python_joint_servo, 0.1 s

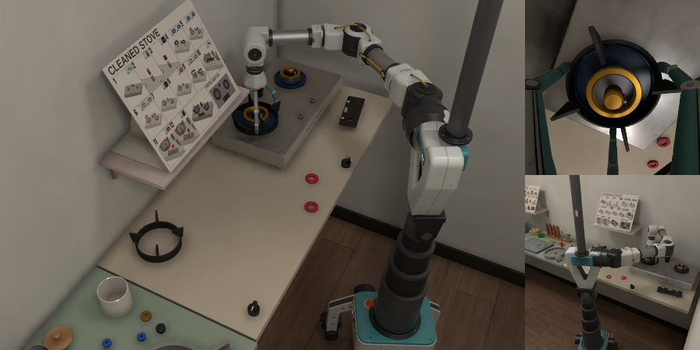R joints 94 69 -92 75 -90 90 31, 550 -489 94, 0 0 -100, -91 42 0, 163, tips 0 -85 200, 76 46 200, -76 46 200. Torso joints 372. Base. Camera 458 1172 1434, 3 -71 -70, -100 -4 0
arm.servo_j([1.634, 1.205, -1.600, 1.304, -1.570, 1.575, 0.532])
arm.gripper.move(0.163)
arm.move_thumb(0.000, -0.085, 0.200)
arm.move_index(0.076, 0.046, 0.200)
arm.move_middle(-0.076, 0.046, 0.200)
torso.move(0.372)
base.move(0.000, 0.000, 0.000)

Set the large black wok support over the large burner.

arm.servo_j([1.634, 1.206, -1.599, 1.308, -1.570, 1.575, 0.535])
arm.gripper.move(0.147)
arm.move_thumb(0.000, -0.086, 0.200)
arm.move_index(0.076, 0.046, 0.201)
arm.move_middle(-0.076, 0.046, 0.201)
